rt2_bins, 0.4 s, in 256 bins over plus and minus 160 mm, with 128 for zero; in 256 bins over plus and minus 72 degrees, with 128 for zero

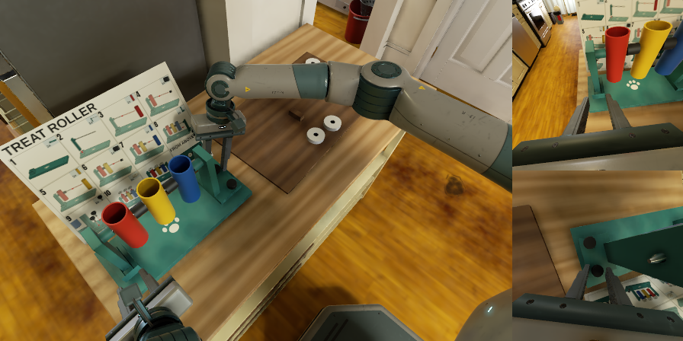R 757 -16 919, -7 29 -95, 40 88 24, 38. L 627 314 988, 74 -1 -67, -1 -100 0, 40. Base. Camera 358 244 1623, 37 -40 -84, -73 -68 0

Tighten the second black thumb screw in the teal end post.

0 128 128 128 128 113 176 178 128 128 128 128 128 128 176 128 128 128
